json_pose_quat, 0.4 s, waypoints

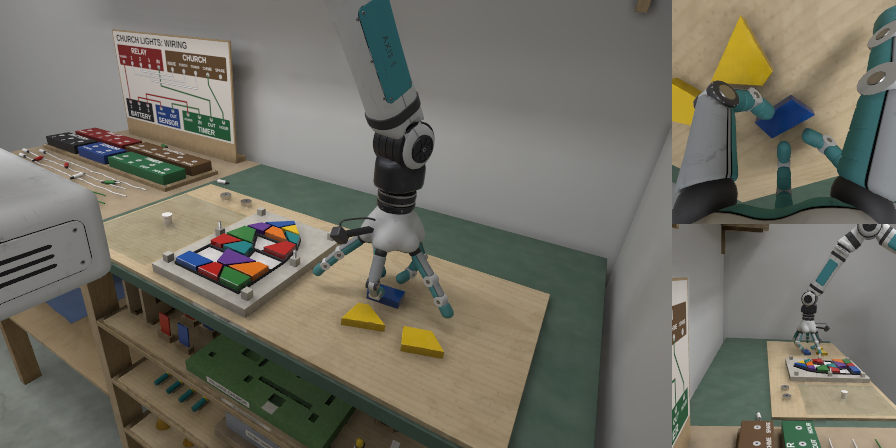R 568 -173 33, 0 0 -100, 99 14 0, 45, tips 0 -31 132, 113 -36 129, 18 24 132, -18 24 133, -113 -36 129. Base. Camera 20 -423 438, 75 49 -44, 57 -82 5
{"arm": {"position": [0.568, -0.173, 0.033], "rotation": [0.001, -0.656, -0.755, 0.001], "gripper": 0.045, "thumb": [0.000, -0.031, 0.132], "index": [0.113, -0.036, 0.129], "middle": [0.018, 0.024, 0.132], "ring": [-0.018, 0.024, 0.133], "little": [-0.113, -0.036, 0.129]}, "base": [0.000, 0.000, 0.000]}

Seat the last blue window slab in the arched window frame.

{"arm": {"position": [0.569, -0.174, 0.018], "rotation": [0.001, -0.654, -0.756, 0.003], "little": [-0.113, -0.037, 0.130]}}
